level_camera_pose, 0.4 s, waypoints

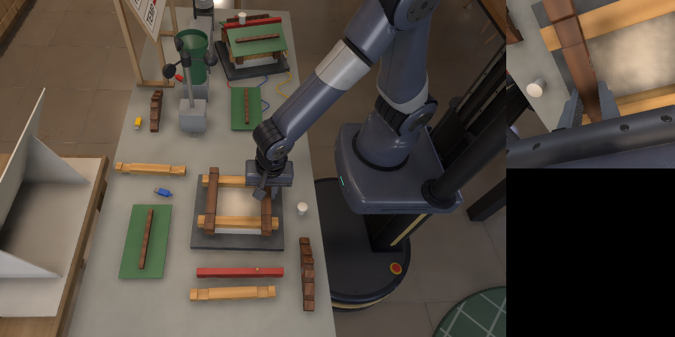R 73 759 445, 2 100 0, -100 2 1, 23. Base. Camera 839, 4 82 57, 100 -5 0
R518690361502600500400502501023 B500500500

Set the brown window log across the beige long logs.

R518690361502600500400502501038
